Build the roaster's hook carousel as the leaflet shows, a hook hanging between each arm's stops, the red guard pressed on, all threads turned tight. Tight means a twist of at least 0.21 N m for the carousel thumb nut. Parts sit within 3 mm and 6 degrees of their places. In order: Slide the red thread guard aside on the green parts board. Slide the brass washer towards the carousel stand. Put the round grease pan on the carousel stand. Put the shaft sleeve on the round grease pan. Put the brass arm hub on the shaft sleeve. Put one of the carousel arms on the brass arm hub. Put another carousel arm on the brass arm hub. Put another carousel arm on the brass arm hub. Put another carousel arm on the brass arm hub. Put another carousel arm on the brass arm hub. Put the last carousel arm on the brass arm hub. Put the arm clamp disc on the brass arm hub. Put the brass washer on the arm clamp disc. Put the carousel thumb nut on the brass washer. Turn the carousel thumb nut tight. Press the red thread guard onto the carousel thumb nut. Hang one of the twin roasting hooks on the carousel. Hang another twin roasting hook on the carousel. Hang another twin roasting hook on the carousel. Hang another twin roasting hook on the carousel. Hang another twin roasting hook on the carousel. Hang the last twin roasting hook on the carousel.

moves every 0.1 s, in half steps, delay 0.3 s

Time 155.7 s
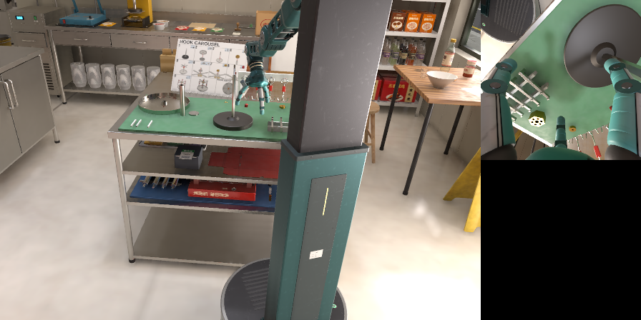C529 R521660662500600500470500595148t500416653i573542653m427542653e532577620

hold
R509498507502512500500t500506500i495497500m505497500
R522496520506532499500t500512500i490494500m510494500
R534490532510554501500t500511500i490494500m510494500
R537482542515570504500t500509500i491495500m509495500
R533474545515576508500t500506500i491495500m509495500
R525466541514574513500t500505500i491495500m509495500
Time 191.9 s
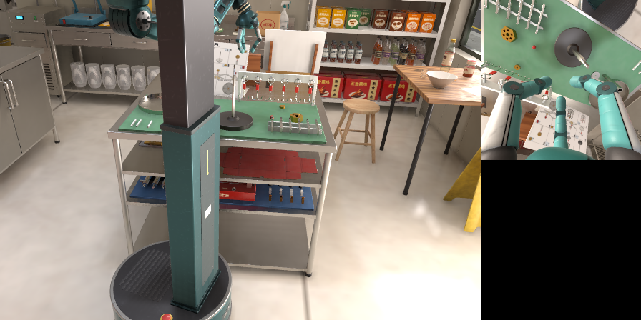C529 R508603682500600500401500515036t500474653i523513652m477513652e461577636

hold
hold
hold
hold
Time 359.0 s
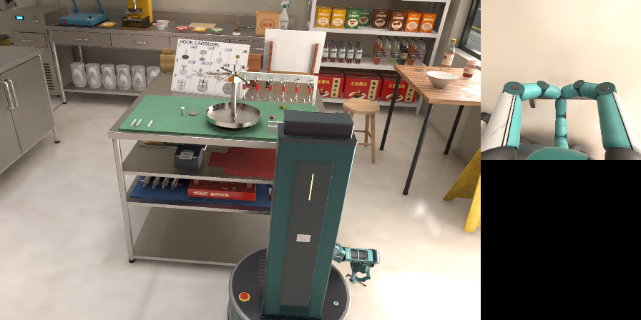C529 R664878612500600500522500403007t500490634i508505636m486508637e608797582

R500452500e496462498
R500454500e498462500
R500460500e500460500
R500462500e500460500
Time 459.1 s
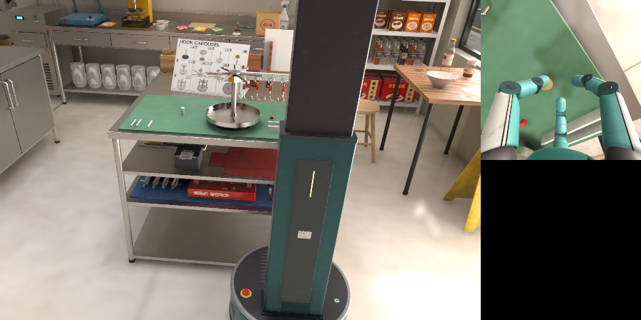C529 R587677694500600500528500404042t500470653i525515653m475515652e577599616

R485516512
R496514502
R500504500
hold
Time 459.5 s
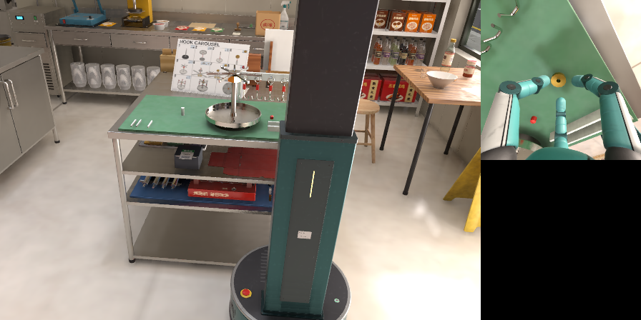C529 R582675699500600500528500404042t500470653i525515653m475515652e575597620

hold
hold
hold
hold
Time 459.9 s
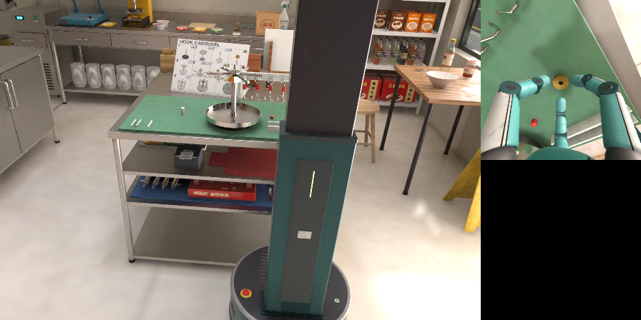C529 R581677699500600500528500404042t500470653i525515653m475515652e575597621

R498502500
hold
R500500500
hold
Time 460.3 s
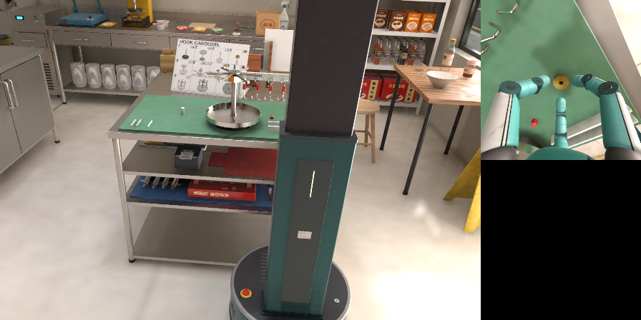C529 R581677699500600500528500404042t500470653i525515653m475515652e575597621

hold
R500512498500502498500
R500524498t500503500i498499500m502499500
R500528500t500503499i496498499m503498499
R500524502t500507498i491495497m509495497
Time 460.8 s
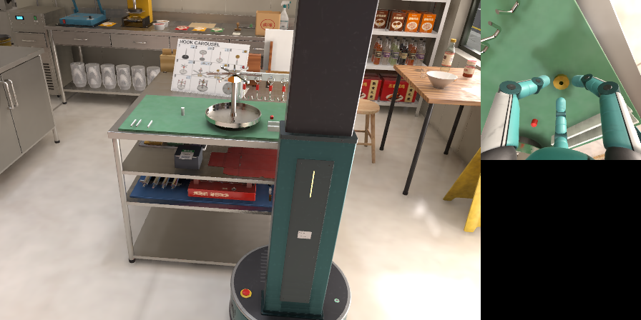C529 R581678699500600500528500404042t500470653i525515653m475515652e575596621

R500516500t500501500i498499500m501499500
Rt500504499i495497498m505497499
Rt500498501i504502501m497502502
Rt500501501i500500501m500500501
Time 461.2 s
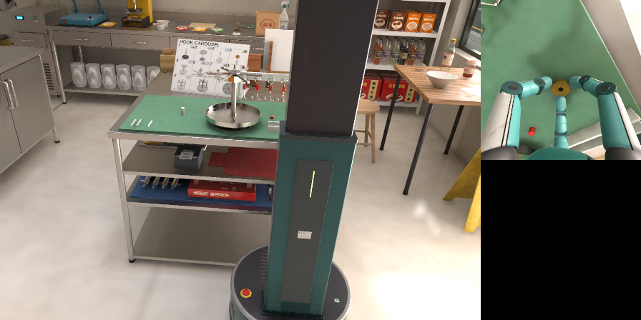C529 R581683699501600500527499404031t500475651i520511651m480512651e575595625

Rt500503501i502501501m498501501
hold
Rt500505500i501501500
Rt500505500
